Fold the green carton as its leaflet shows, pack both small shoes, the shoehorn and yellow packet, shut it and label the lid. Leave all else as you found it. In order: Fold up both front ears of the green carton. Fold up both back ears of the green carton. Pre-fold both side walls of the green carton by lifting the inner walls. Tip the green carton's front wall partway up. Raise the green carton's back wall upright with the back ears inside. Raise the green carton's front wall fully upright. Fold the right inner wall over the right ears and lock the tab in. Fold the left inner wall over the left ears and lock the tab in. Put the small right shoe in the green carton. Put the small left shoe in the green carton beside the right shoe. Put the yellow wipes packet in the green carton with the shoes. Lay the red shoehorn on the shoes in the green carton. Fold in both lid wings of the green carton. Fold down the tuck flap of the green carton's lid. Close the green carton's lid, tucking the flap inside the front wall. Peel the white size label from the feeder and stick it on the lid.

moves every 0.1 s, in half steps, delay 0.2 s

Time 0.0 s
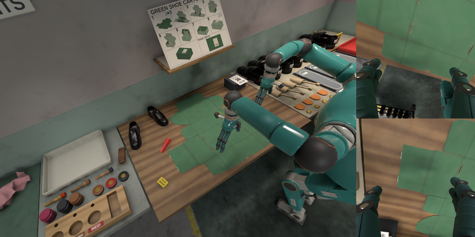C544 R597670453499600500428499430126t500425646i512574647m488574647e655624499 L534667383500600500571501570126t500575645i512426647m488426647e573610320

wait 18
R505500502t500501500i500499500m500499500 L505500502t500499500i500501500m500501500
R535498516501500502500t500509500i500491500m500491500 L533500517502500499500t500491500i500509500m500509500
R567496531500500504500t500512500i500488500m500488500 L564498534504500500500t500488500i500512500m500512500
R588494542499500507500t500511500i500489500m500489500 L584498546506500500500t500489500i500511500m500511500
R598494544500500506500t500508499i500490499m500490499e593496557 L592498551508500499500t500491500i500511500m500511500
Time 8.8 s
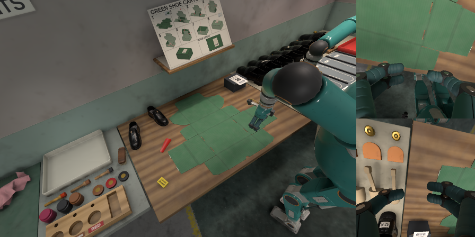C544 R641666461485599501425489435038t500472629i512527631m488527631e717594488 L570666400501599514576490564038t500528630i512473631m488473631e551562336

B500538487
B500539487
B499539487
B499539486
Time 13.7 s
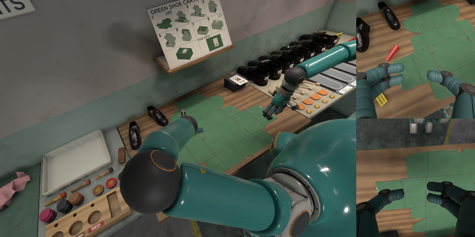C544 R593666413486599504413489451038t500472629i512527631m488527631e673594426 L482646383492577563600509501038t500528630i512473631m488473631e477562283

L477458512533538532500e485534448
L487466510531540533500
L498464512532544535500
L516466513536550541500
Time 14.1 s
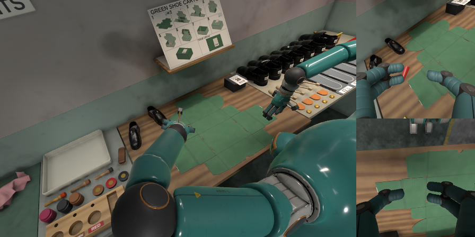C544 R593666413486599504413489451038t500472629i512527631m488527631e673594426 L477636386498559581592533478038t500528630i512473631m488473631e474569272

L543462515541562552500
L571456514546570563500
L587456506548574569500
L597464495549576573500
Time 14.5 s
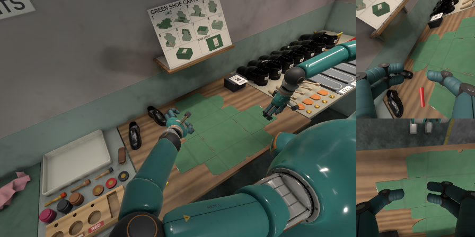C544 R593666413486599504413489451038t500472629i512527631m488527631e673594426 L486628389519537591556572459038t500528630i512473631m488473631e469580266

L599474483552574574500
L601486472556574574500
L596498461558574573500
L593512453558574573500e480542519
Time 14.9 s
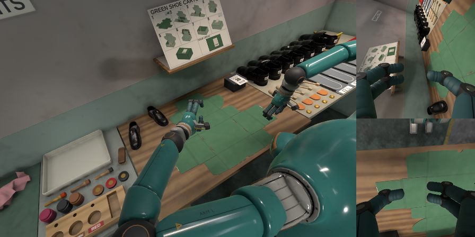C544 R593666413486599504413489451038t500472629i512527631m488527631e673594426 L508621386553523582488597481038t500528630i512473631m488473631e465589267

L585526448557574572500e481534523
L574536444559576569500e482534529
L559550443558574567500e482536531
Re502498499 L547554446558574567500e486530534
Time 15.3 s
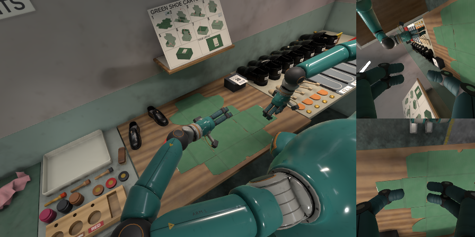C544 R593666413486599504413489451038t500472629i512527631m488527631e673594426 L527627375579529555445573540038t500528630i512473631m488473631e461597272

L533564450556574563500e485526538
L519564456553572560500e488522539
L505566464550570558500e489520537
L493564473547568556500e491518541
